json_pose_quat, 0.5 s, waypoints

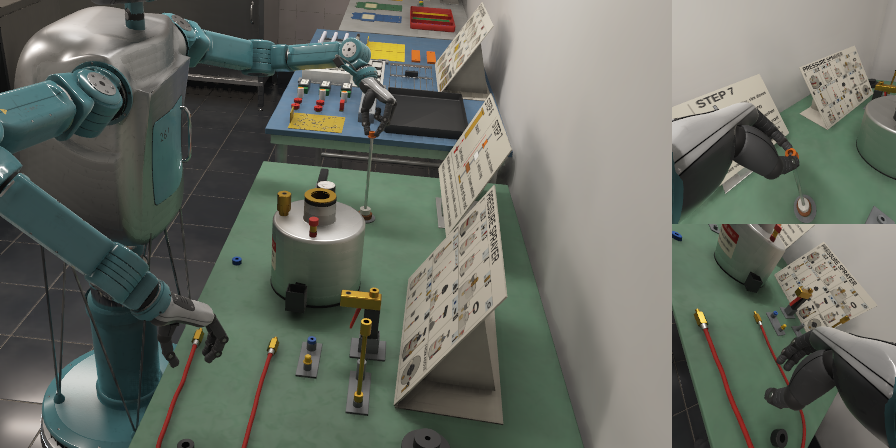R 329 -499 114, 0 0 -100, 87 50 0, 40, tips 15 19 124, 23 74 125, 6 74 125. L 582 264 247, -12 -50 -86, -94 34 -7, 4, tips 15 -32 124, 16 -57 125, 7 -44 63. Base. Camera 606 -1375 868, -5 88 -48, 99 10 6
{"right": {"position": [0.329, -0.499, 0.114], "rotation": [0.001, -0.499, -0.866, -0.001], "gripper": 0.040, "thumb": [0.015, 0.019, 0.124], "index": [0.023, 0.074, 0.125], "middle": [0.006, 0.074, 0.125]}, "left": {"position": [0.582, 0.264, 0.247], "rotation": [0.195, 0.545, -0.795, 0.179], "gripper": 0.004, "thumb": [0.015, -0.032, 0.124], "index": [0.016, -0.057, 0.125], "middle": [0.007, -0.044, 0.063]}, "base": [0.000, 0.000, 0.000]}

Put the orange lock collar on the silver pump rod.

{"right": {"rotation": [0.002, -0.499, -0.866, -0.001], "index": [0.023, 0.075, 0.125]}, "left": {"position": [0.582, 0.264, 0.110], "rotation": [0.197, 0.549, -0.796, 0.163], "gripper": 0.000, "thumb": [0.016, -0.042, 0.121], "index": [0.018, -0.046, 0.122]}}
